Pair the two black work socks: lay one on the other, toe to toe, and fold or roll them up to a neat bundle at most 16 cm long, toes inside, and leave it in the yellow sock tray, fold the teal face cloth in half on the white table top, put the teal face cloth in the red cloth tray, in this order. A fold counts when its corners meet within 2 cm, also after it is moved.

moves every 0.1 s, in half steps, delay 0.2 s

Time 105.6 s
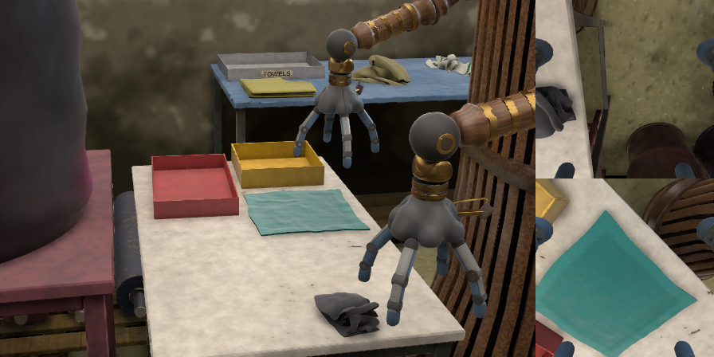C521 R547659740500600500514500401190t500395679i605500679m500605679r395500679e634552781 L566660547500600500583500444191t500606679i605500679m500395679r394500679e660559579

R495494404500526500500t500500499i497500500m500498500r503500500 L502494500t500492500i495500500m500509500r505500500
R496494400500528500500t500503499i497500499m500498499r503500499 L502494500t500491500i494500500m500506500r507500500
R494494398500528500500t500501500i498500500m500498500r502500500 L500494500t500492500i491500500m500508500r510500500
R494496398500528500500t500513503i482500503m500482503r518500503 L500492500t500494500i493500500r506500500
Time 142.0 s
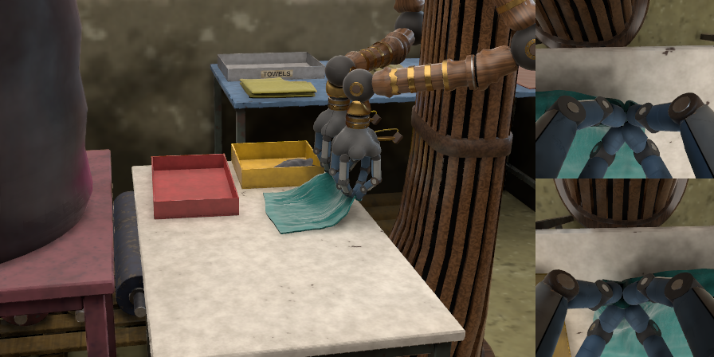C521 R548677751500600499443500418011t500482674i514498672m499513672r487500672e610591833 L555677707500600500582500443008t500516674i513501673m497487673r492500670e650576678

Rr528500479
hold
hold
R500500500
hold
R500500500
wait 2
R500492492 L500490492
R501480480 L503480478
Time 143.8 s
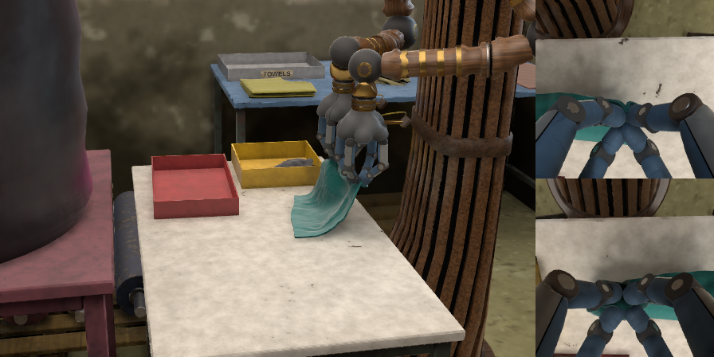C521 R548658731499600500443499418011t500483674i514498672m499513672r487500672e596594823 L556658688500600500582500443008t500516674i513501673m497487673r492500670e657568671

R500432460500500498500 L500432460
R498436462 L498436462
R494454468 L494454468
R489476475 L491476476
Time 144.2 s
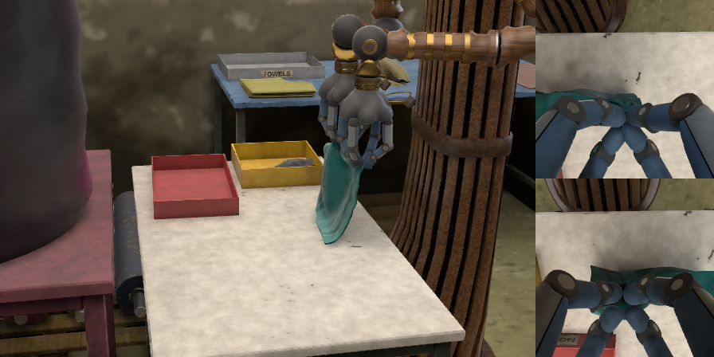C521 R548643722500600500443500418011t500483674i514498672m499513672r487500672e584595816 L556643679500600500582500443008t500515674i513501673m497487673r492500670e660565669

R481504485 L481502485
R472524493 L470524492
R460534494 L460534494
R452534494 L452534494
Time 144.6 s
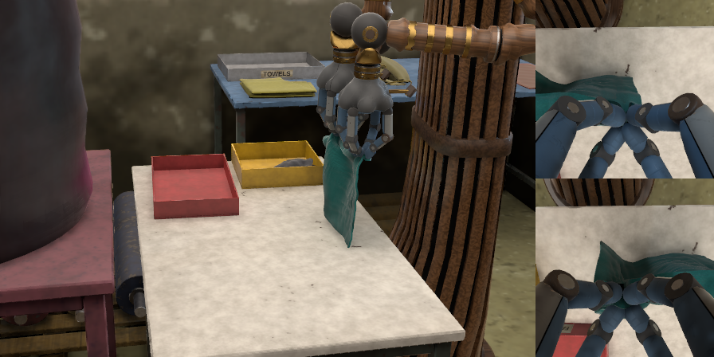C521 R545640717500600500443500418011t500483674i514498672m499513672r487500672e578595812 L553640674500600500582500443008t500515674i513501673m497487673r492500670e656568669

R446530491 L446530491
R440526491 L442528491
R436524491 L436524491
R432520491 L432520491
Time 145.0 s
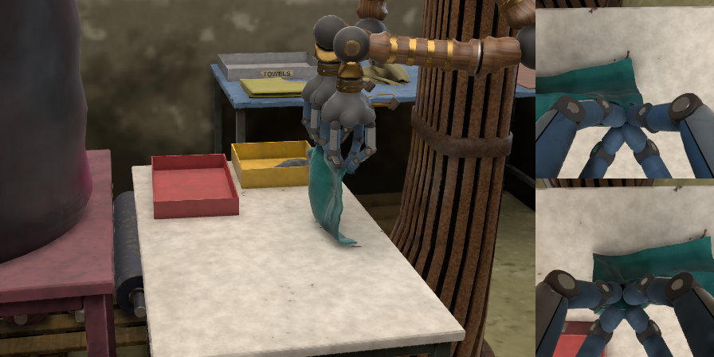C521 R534648715500600500443500418011t500483674i514498672m499513672r487500672e571594809 L542648672500600500582500443008t500515674i513501673m497487673r492500670e644577670

R431520488 L431518488
R431520488 L431518488e431532510
R430518490 L432520491e431530512
R432520489 L432522491
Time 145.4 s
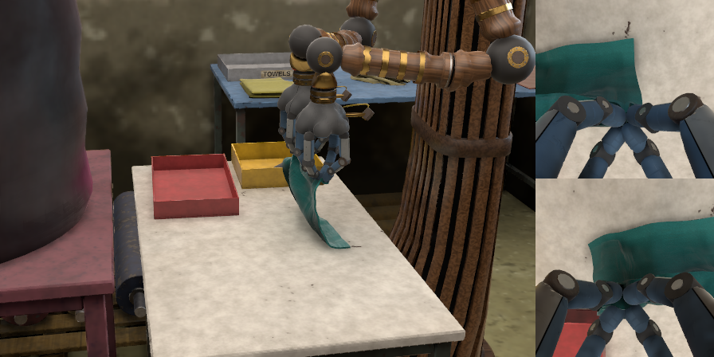C521 R516654712501600500443501418011t500483674i514498672m499513672r487500672e561592805 L524653668501600501582500443008t500515674i513501673m497487673r492500670e628585672

R438526491 L438526491
R446532493 L444530491
R458540496 L456540494
R468548496 L470548496
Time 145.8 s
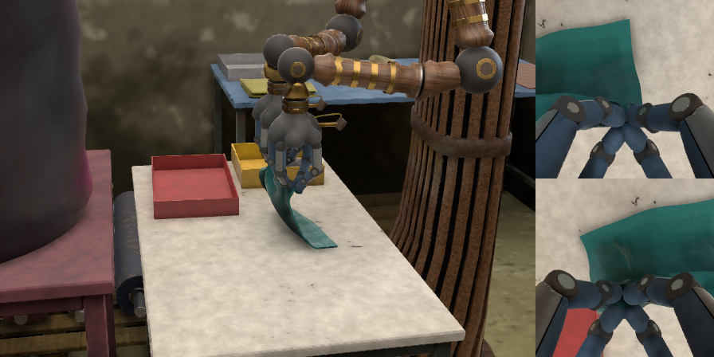C521 R503659709501600500443501418011t500483674i514498672m499513672r487500672e552590800 L512659666501600501582500443008t500515674i513501673m497487673r492500670e613591678

R480550497 L480552497
R486546497 L486548497
R492536500 L492534500
R496522502 L496520502498500502500
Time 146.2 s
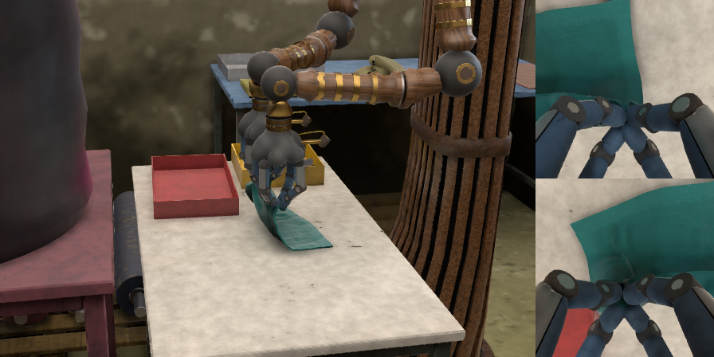C521 R496670708501600500443501418011t500483674i514498672m499513672r487500672e547588797 L505670665501600501582500443008t500515674i513501673m497487673r492500670e607593681

L500508502
hold
R502498502
hold
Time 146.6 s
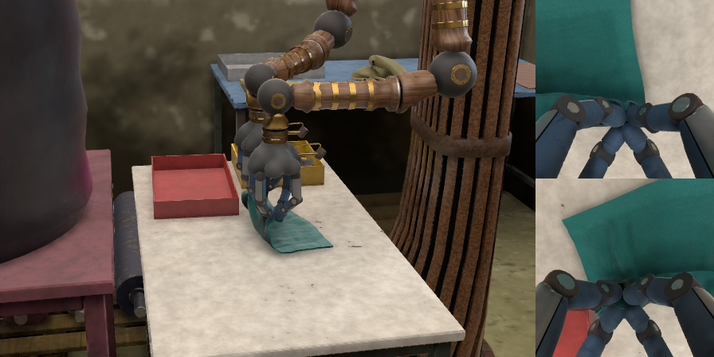C521 R495674708500600500443500418011t500483674i514498672m499513672r487500672e547588797 L503674665500600500582500443008t500516674i513501673m497487673r492500670e606593682

hold
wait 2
R502496502
hold
L504498500
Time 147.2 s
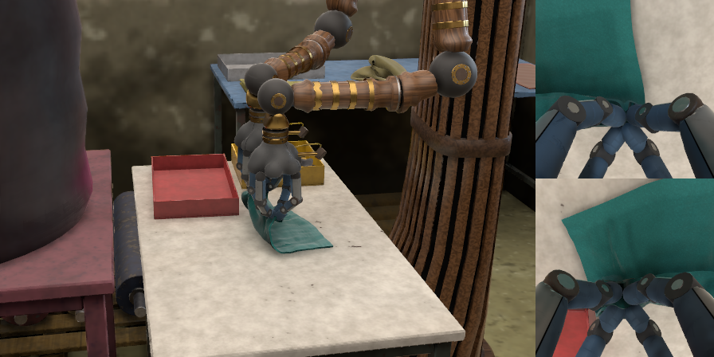C521 R495674708500600500443500418011t500483674i514498672m499513672r487500672e547588797 L503674665500600500582500443008t500515674i513501673m497487673r492500670e606593682

hold
L502498502
hold
R504496502 L502496502
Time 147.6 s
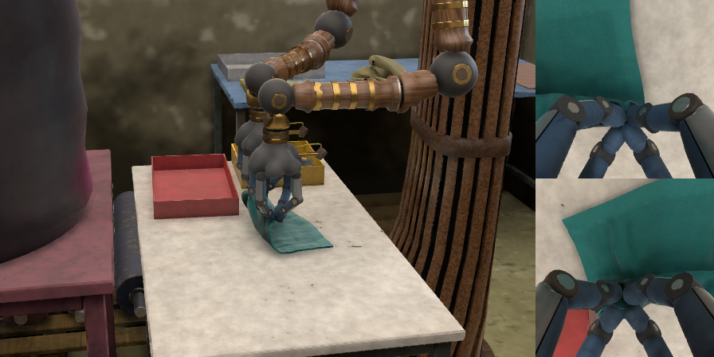C521 R495674708500600500443500418011t500483674i514498672m499513672r487500672e547588797 L504674664500600500582500443008t500515674i513501673m497487673r492500670e606593682

R510490503 L510490503
R520482501 L520480501
R534466502 L534466500
R548452500 L546454500e545486472
R556446501 L554446501e552482471
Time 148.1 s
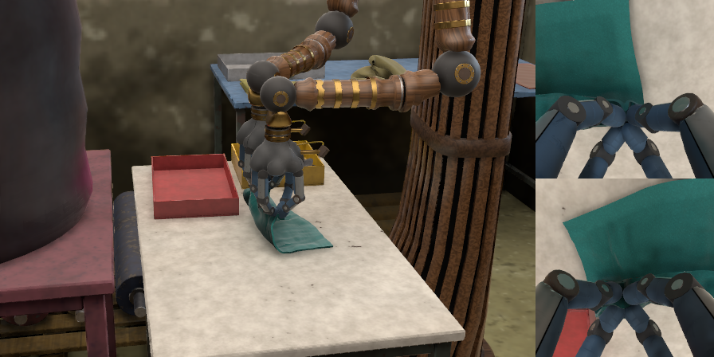C521 R499670708500600500443500418011t500483674i514498672m499513672r487500672e550589799 L507670664500600499582500443008t500516674i513501673m497487673r492500670e611591679

R556444499 L556442499e551480475
R556444499 L556442499
R556444501 L554444499
R556446501 L556446501
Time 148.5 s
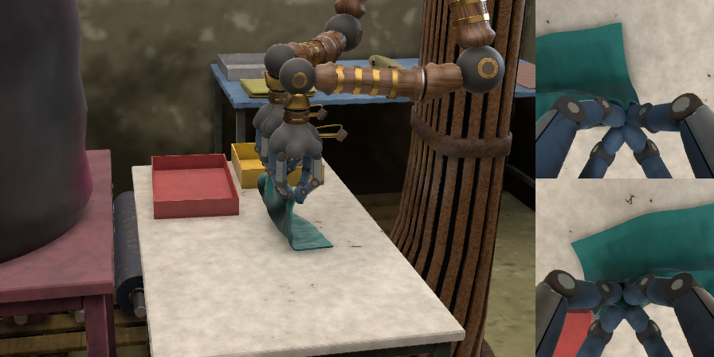C521 R510659707500600499443499418011t500483674i514498672m499513672r487500672e557591802 L518659664499600499582500443008t500515674i513501673m497487673r492500670e624587673

R558446499 L558446499
R560446497 L560446497
R560446495 L560446497
R560448497 L560448497
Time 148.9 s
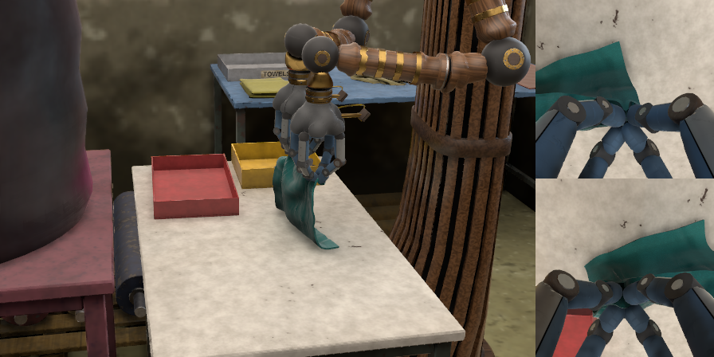C521 R522647707500600499443499418011t500483674i514498672m499513672r487500672e561592803 L530647663499600499582500443008t500515674i513501673m497487673r492500670e636581670

R560452497 L558450499
R558458499 L558456499
R556466503 L556466503
R552480509 L554480507
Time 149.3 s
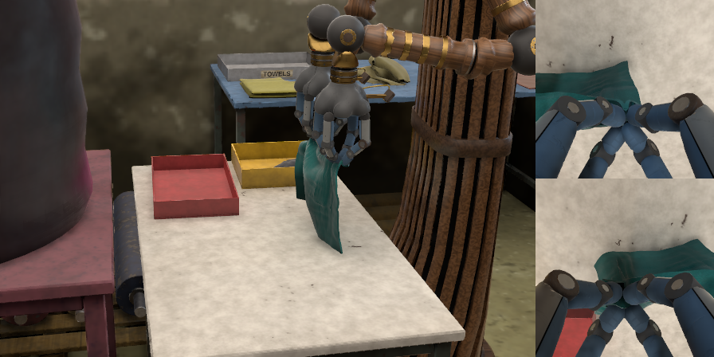C521 R535636705500600500443499418011t500483674i514498672m499513672r487500672e564593802 L543636662499600499582500443008t500515674i513501673m497487673r492500670e649574669

R550492511 L550492511
R541500512 L541500512
R533504512 L531504512
R520512509 L518512509
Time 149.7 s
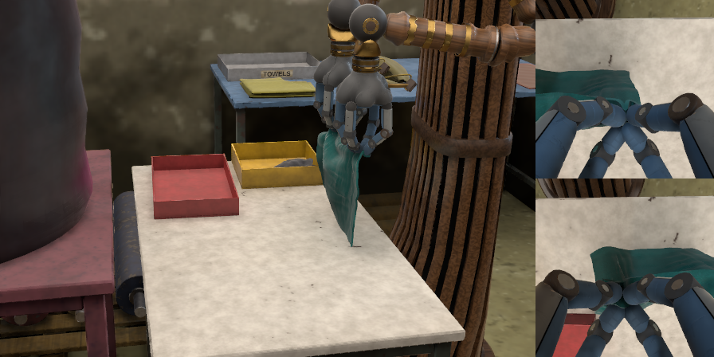C521 R546632707500600500443500418011t500483674i514498672m499513672r487500672e568594804 L554632663500600499582500443008t500515674i513501673m497487673r492500670e659566670

R506518508 L506518508
R494526506 L496526506
R484530503 L484530501
R472534499 L472532499
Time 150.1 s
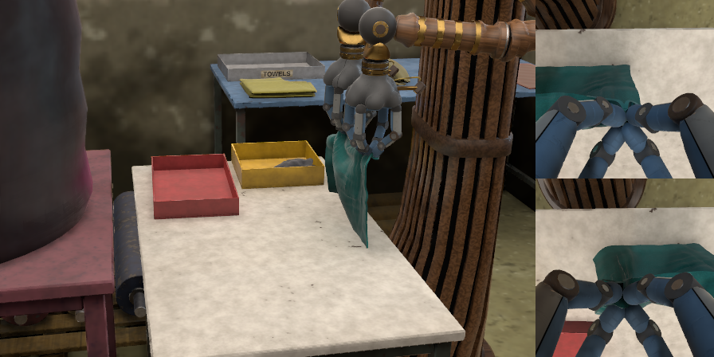C521 R550636708500600500443500418011t500483674i514498672m499513672r487500672e571594806 L558636665500600500582500443008t500515674i513501673m497487673r492500670e661565671

R462536496 L464534496
R454534494 L456534494e456530492
R450530493 L450532493e450532491
R444528491 L444530493
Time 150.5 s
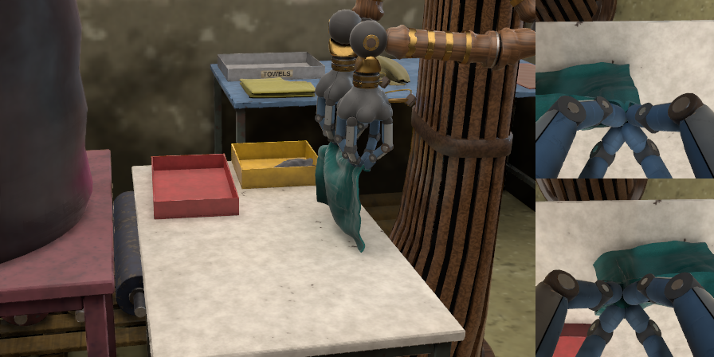C521 R543644707500600500443500418011t500483674i514498672m499513672r487500672e569594806 L551644664500600500582500443008t500515674i513501673m497487673r492500670e653571670

R440528491 L440528491
R438526491 L436526491
R434524491 L434524491
R434526491 L434524491
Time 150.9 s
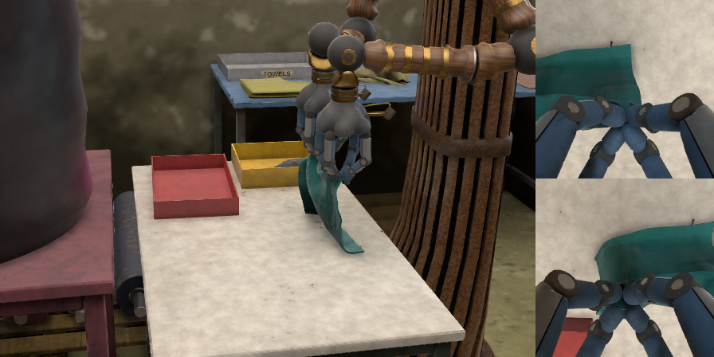C521 R528651705500600500443501418011t500483674i514498672m499513672r487500672e562592802 L536651661500600500582500443008t500515674i513501673m497487673r492500670e639579671

R434526491 L436526489
R440530491 L440530489
R446534491 L446534491
R456542494 L456542494
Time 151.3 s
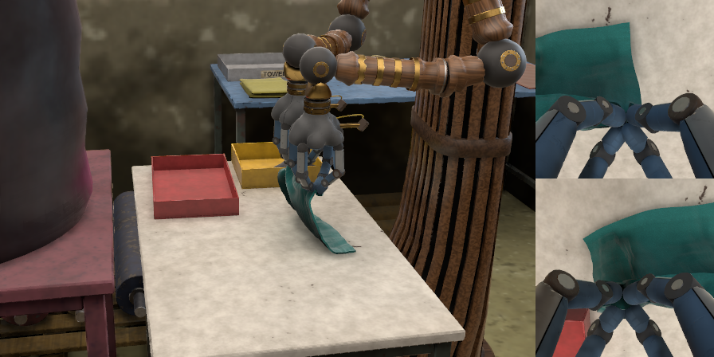C521 R515657702501600500443501418011t500483674i514498672m499513672r487500672e554590798 L523657659501600500582500443008t500515674i513501673m497487673r492500670e624587674

R466546496 L466546496
R478548499 L478548499
R486544499 L486544499
R492534500 L492534500
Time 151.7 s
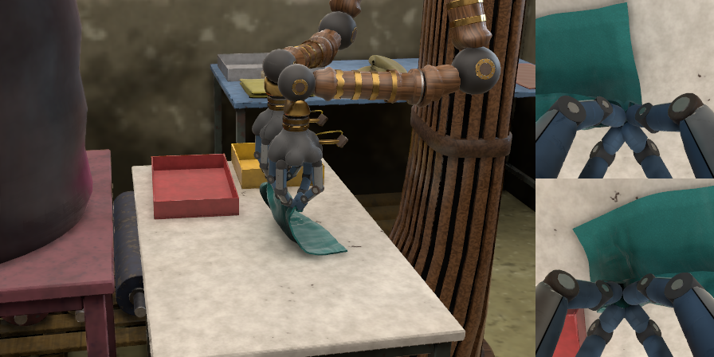C521 R505669701501600500443501418011t500483674i514498672m499513672r487500672e549587794 L513668657501600500582500443008t500515674i513501673m497487673r492500670e615590677

R496520500 L496520502
R500508502 L500508502
hold
hold
